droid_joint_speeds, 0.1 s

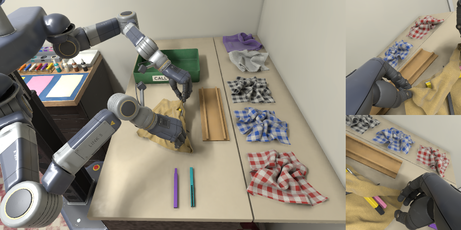R joints 51 78 -77 103 59 -72 57, 543 -159 72, 1 24 -97, 100 -4 0, 16, tips 15 31 124, 21 62 125, 4 62 125, -13 63 122, -28 65 109. L joints 33 91 -89 94 58 -53 53, 581 29 89, 16 -15 -98, -91 35 -21, 0, tips 17 -40 125, 23 -53 127, 8 -50 126, -12 -47 122, -27 -49 109. Torso joints 562. Base. Camera 602 -637 641, -7 71 -70, 100 4 -7

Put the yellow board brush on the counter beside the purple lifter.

[0.02, -0.07, -0.01, 0.07, -0.10, 0.03, 0.14, 0.83, 0.000, 0.000, 0.000, 0.000, 0.000, 0.000, 0.000, 0.000, 0.000, 0.000, 0.000, 0.000, 0.000, 0.000, 0.000, 0.04, -0.02, 0.03, -0.04, 0.16, 0.07, -0.18, 1.00, 0.000, 0.000, 0.000, 0.000, 0.000, 0.000, 0.000, 0.000, 0.000, 0.000, 0.000, 0.000, 0.000, 0.000, 0.000, 0.000, 0.000, 0.000, 0.00]
